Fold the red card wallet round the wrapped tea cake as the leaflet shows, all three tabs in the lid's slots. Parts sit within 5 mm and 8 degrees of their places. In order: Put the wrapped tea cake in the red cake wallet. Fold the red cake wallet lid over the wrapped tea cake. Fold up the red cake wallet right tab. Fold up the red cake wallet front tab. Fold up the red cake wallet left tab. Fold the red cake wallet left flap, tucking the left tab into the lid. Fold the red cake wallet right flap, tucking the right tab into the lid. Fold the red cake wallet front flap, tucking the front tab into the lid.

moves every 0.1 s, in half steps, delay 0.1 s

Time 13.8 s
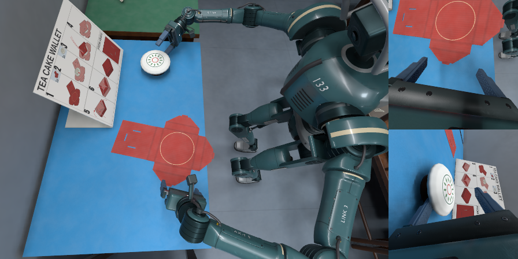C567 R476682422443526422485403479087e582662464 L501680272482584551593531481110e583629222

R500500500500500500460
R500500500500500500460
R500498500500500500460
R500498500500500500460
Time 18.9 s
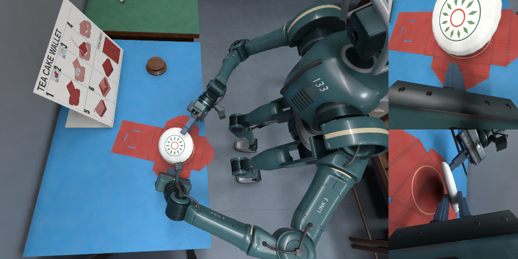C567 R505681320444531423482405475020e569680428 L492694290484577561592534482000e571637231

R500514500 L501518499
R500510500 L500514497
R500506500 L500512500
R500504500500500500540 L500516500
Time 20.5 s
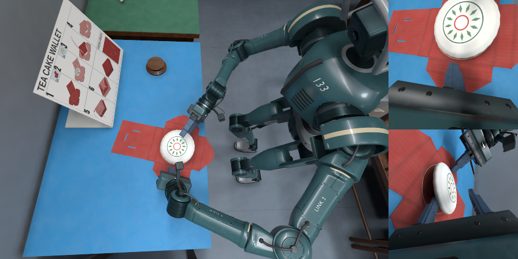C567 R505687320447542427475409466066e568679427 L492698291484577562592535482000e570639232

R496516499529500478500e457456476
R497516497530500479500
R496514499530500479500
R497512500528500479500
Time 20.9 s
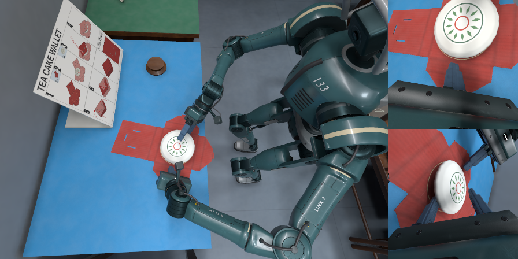C567 R505690320455564438462424448066e559670422 L492698291484577562592535482000e570639232

R502510504518500487500
R506506508508500494500
R509502514
R511500518
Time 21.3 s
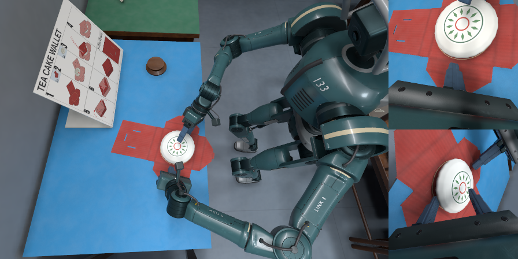C567 R505692321461574446456433440066e555666418 L492698291484577562592535482000e570639232

R515494525
R518486528
R512488519
hold
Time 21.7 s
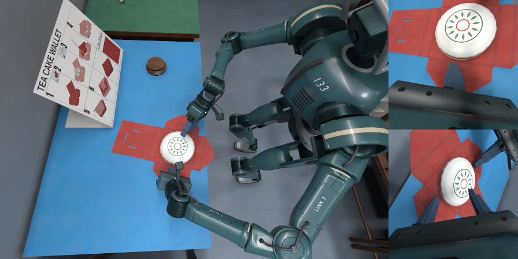C567 R509689326460574446456433440066e556666424 L492698291484577562592535482000e570639232

hold
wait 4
R496502499
hold
R499502499
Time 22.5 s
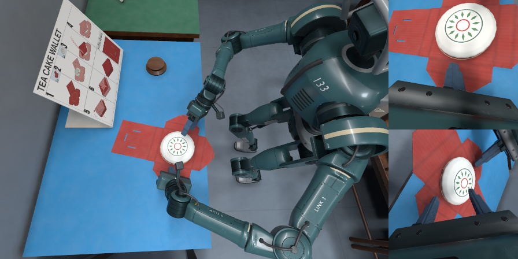C567 R509689326461574446456433440066e556666424 L492698291484577562592535482000e570639232

hold
R500500503 L500514500
R511484526501512493500 L500502500
R525466556505526486503 L500486503496498499500
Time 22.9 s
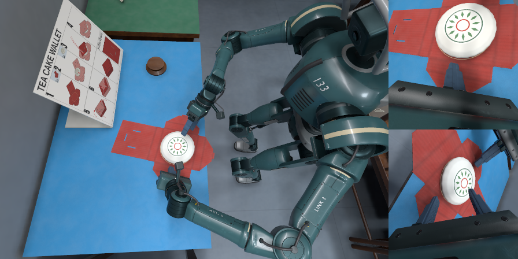C567 R509689327461575446455433440066e556666424 L492698291484577562592534482000e570639232

R532466571506532481500 L497462521490494496500
R535478574506532481504 L495440544480490492511
R535494574506534481500 L492454558471488490500
R535504574508534480504 L492480561468486487521
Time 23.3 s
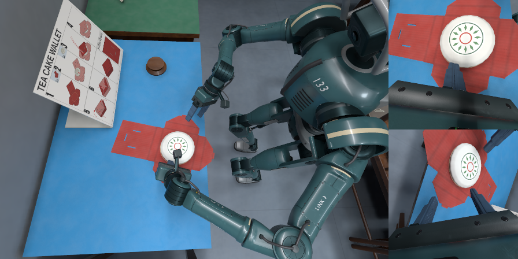C567 R516683341460581458435442450073e557663431 L491689297484583553594529483004e568635233

R535508574508534480500 L494498560468486487500
R537508575508532480504e520506532 L494502563468486487513
R538510574508532480500 L494504563467484486500
R538510574506534481504 L493504564466484487511
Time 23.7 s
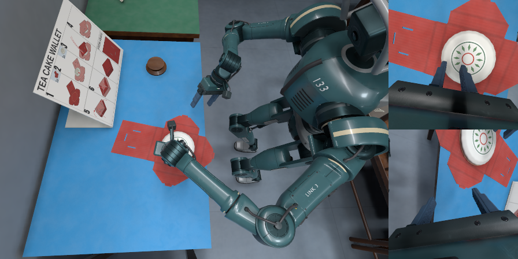C567 R523684356463589472418455465081e560664438 L490689310488594531598516488030e556629244

R538508574506534481500 L495502564467484489500
R538508574508532480504e520490540 L495502564468484487511
R537508572508532480500e515470549 L495502564467486486500
R537506572506534481504e515456555 L494502563468486487500
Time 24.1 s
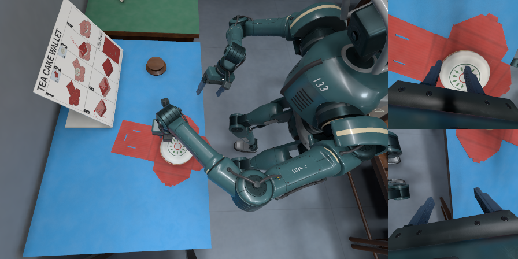C567 R531686372471594484407468484089e565664446 L489689323496600507600505497050e545624263

R540506572506534481500e520460554 L497500541480490492500
R540506572508532480505e525460553
R539506569508532480500e530468550
R538506571505532480504e536470544
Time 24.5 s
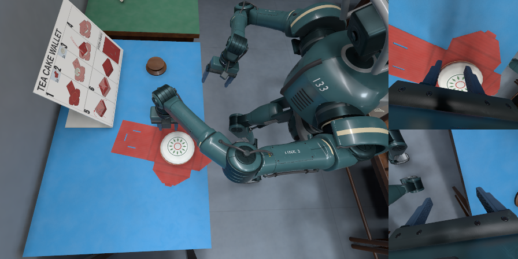C567 R540687387481598495402481506098e569655458 L489689330500600494600500502050e540623280

R538506571505532480500e540474545
R540506572506532481504
R541506571508532480500
R539506566506532481500
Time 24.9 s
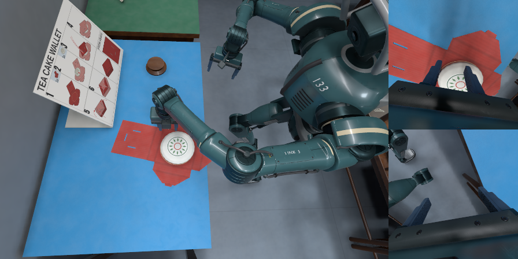C567 R548688402494600502404494529106e578650467 L489689330500600495600500502050e540623279

R526504543505522488500
R509500517
hold
hold
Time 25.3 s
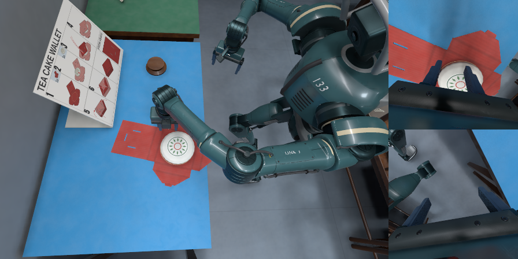C567 R552689409502600505409500541106e585647472 L489689330500600495600500502050e540623279

hold
B501502500
B504506500
B508511501
B512517501
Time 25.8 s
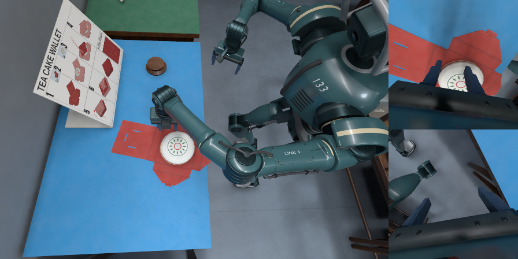C567 R552689408502600505409500540106e584647471 L488689329500600495600500502050e540623278

B515521501
B517525501
B519529501
B522533501
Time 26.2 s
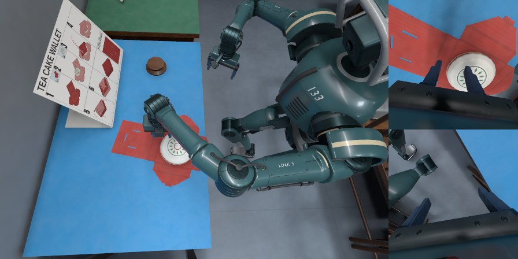C567 R545689400502600505408500540106e577647463 L482689320500600495600500502050e534623270

B524535501
B525536502
B526538502
B526539502
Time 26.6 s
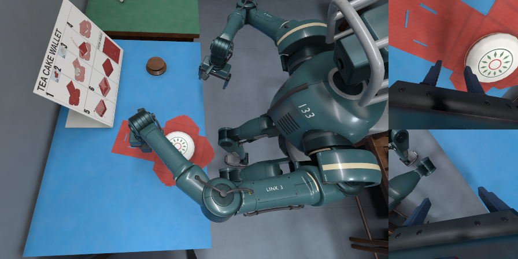C567 R535689385502600505408500540106e567647449 L472689306500600495600500503050e524623256

B526539501
B525537501
B525536501
B523534502
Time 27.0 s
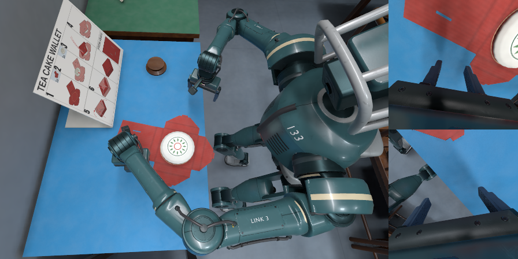C567 R524689369502600505408500539106e555647433 L461689289500600495600500503050e513623239

B522531502
B519528501
B517524501
B513520501
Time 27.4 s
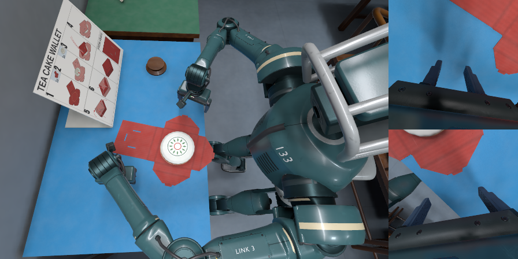C567 R514689355502600505408500539106e545647419 L452689275500600495600500504050e504623226

B510515501
B507511500
hold
hold
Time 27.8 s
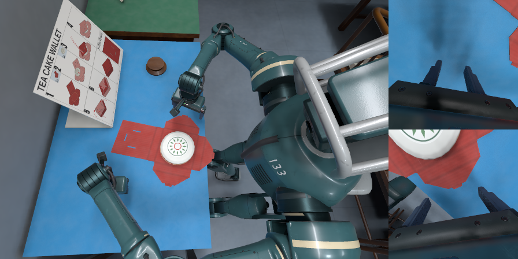C567 R509689348502600505408500539106e540647412 L447689268500600495600500504050e500623219

hold
hold
hold
R504528498
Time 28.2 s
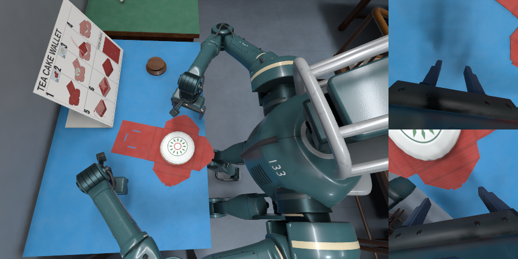C567 R509689348502600505408500539106e540647412 L447689268500600495600500504050e499623219

R507552498
R506554497
R501540499
R500530500
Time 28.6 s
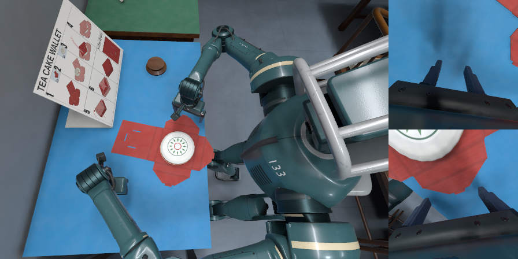C567 R510697348502600505408500539106e542650412 L447689268500600495600500504050e499623218

R500524500
R500514500
R501514501
hold
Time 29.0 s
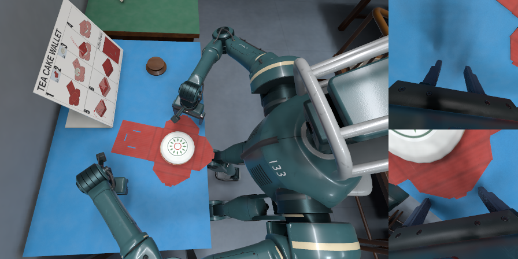C567 R510700348502600504408501539106e543651412 L447689268500600495600500504050e499623218

hold
R498508490
R496506480
R485504467500498500500
R474504457499496501500
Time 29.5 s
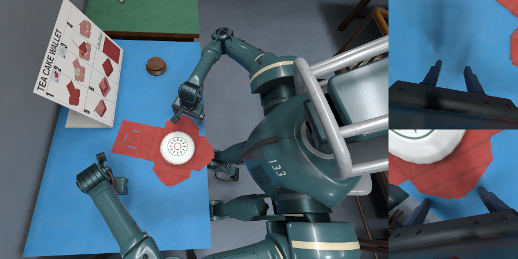C567 R510700347503600505408501538106e541652411 L447689268500600495600500504050e499623219

R467504456499492501500
R466504460499490501500
R464504459499492501500
R467504459497492503500
